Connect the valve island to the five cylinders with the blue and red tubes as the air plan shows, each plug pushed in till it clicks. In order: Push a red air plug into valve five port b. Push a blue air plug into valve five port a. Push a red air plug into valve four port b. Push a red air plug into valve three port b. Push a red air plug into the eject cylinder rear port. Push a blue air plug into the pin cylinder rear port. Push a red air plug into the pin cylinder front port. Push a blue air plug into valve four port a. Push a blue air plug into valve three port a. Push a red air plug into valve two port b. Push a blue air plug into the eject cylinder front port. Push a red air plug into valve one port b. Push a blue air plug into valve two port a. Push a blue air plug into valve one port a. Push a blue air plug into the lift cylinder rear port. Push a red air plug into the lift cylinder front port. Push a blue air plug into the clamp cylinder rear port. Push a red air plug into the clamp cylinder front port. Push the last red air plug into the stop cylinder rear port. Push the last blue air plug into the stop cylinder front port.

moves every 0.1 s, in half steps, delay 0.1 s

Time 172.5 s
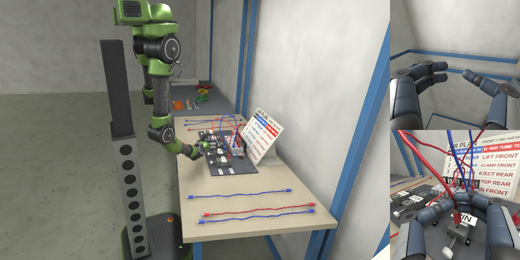C523 R536667590580505560560498420001t500490629i512507630m488510630e461606492 L472563718596479520520597511024t500521629i512480630m488480630e422602631

R500512497
R500510497
R499512496
R499514496
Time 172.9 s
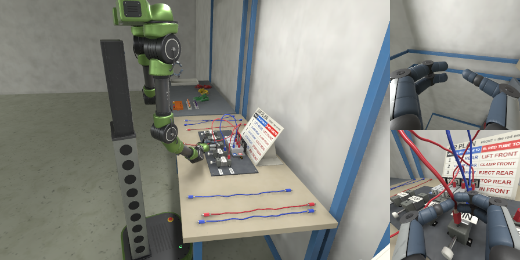C523 R536670590580502560560499420001t500491629i512507630m488510630e464606495 L472563718596479520520598511024t500521629i512480630m488480630e422602631

hold
R499508498i500494497m500495497
Rt500508495i500493497m500494497
Rt500510494i500492496m500493496
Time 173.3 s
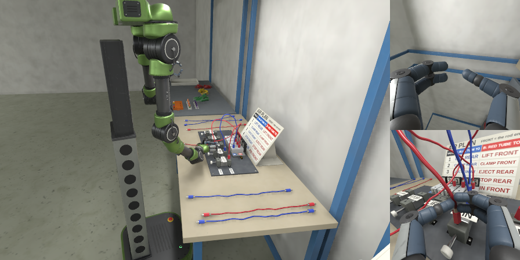C523 R536671590580502560560499420001t500491629i512507630m488510630e465606497 L472563718596479520520597511024t500521629i512480630m488480630e422602631

Rt500511493i500491495m500492496
Rt500512492i500490495m500491495
Rt500512491i500490494
R498508494503500500500t500513491i500489494m500490495
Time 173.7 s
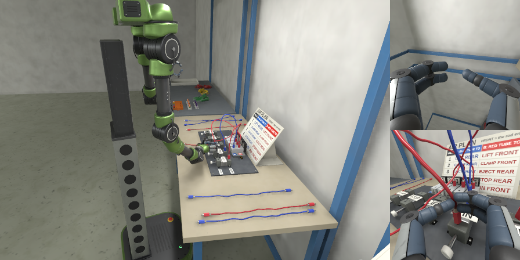C523 R536671590580502560560499420000t500491629i512506630m488510630e465606497 L472563718596479520520597511024t500521629i512480630m488480630e422602631

R496512493507500496500
R498516494509500495500
R498520494
R498522494
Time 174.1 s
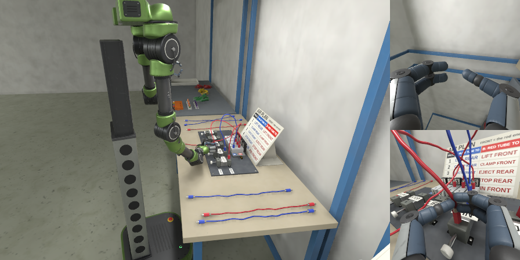C523 R536672590580497560560501420000t500491629i512506630m488509630e467607500 L472562718596479520520597511024t500521629i512480630m488480630e422602631

R498524494
R498522494
Rt500513491m500490494
R498510494
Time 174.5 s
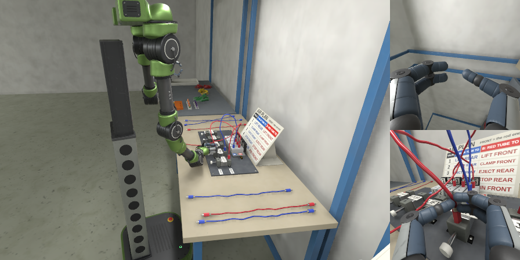C523 R536674590580496560560501420000t500491628i512506630m488509630e470606503 L472562718596479520520597511024t500521629i512480630m488480630e422602631

R498502494i500489494
R499494496
R497490497
R497488497
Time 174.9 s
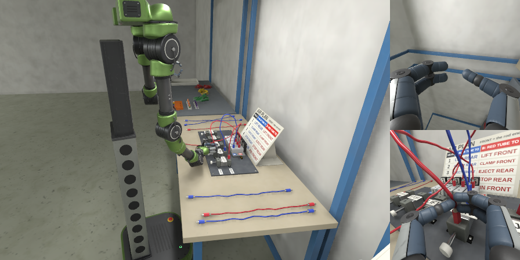C523 R536673590580498560560501420000t500492628i512506630m488509630e468607501 L472563718596479520520597511024t500521629i512480630m488480630e422602631

hold
Rt500512492i500490495m500491495
Rt500513491i500489494m500490495
hold
hold
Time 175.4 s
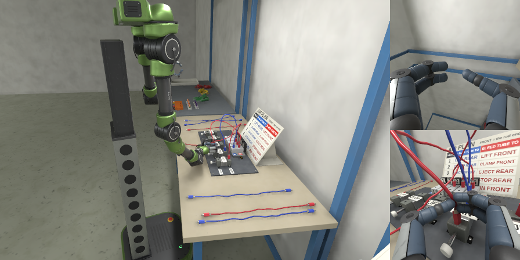C523 R536672589580498560560501420000t500491628i512506630m488509630e467607500 L472563718596479520520597511024t500521629i512480630m488480630e422602631

R496496495t500512491i500490494 L514504483493496501500
R493498492t500506495i500496497m500496497 L532510470483490502500
R491498492t500497499i500505499m500503499 L552516453473484505500
R488496489t500491501i500510501m500507501 L564520442467480505500
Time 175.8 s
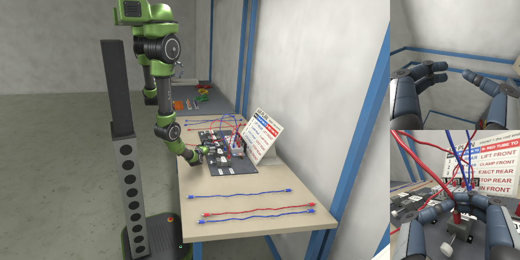C523 R535672589580498560560501420000t500491628i512506630m488509630e467607500 L476564715595481525518598505024t500521629i512480630m488480630e423603628

R480494483t500491502i500511501m500508501 L570522437463478506500
R472492474i500506501m500505501 L570524434463476506500
R465476462498490491500t500494500i500506500m500506500 L570526434461476507500
R460460450498480483500t500496500m500504500 L567528434461478504500
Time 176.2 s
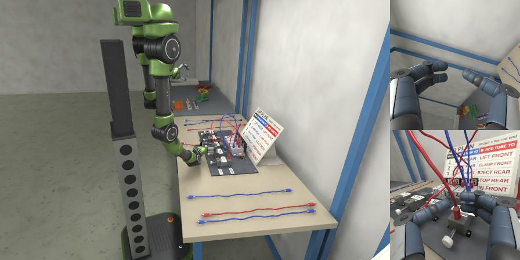C523 R532671586580497560560501420017t500482630i512516631m488516631e464606496 L489569705591492542515598485024t500521629i512480630m488480630e427605616

R456448440496472474500 L564528434461478504500
R455442439494468471500 L563528435461478504500
R458438436491468468500 L560530435460478506500
R466440437488468468500 L559530436460478506500
